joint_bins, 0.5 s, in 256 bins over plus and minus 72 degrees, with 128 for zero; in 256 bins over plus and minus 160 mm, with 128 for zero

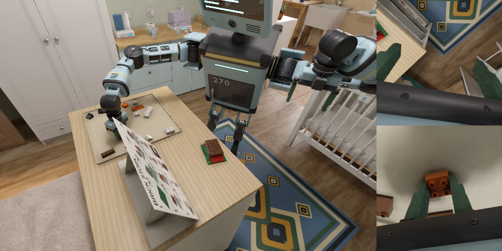R joints 116 52 -113 73 98 -71 -73, 565 -429 864, 0 0 -100, -100 -4 0, 31. L joints 149 70 -87 120 -59 114 -123, 338 340 1185, 0 0 -100, 0 100 0, 110. Torso joints 434. Base. Camera 1048 201 1583, -67 -32 -67, -45 89 2

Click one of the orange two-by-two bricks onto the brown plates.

142 131 129 150 127 118 137 1 128 128 128 128 128 128 128 255 128 128 128 128
